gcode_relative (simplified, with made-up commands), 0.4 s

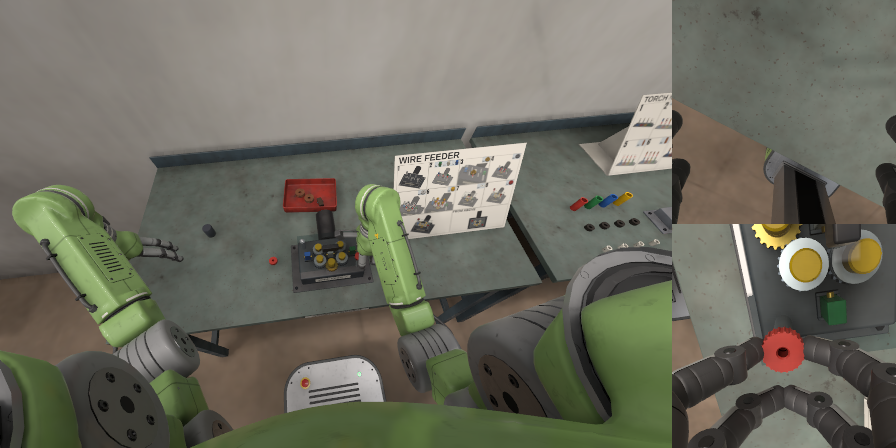R 415 -141 127, 0 0 -100, 99 -12 0, 19, tips 19 -18 145, 18 17 146, -18 4 145, -18 -5 145. L 419 423 208, 0 0 -100, 49 -87 0, 126, tips 18 74 147, 18 -74 147, -18 -74 147, -18 74 147. Base. Head -8 58. Camera 102 -9 830, 52 -8 -85, -14 -99 0

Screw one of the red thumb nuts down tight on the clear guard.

T1 G91 G1 X0.1 Y-0.3 Z5.2 A-0.1 B0.1 C0.3 S21.6
T1 M100 (thumb) 0.1 -34.7 19.8
T1 M100 (index) 0.0 49.4 34.8
T1 M100 (middle) 0.0 44.4 38.5
T1 M100 (ring) 0.0 -44.3 37.4
T2 G91 G1 X0.1 Y0.0 Z2.1
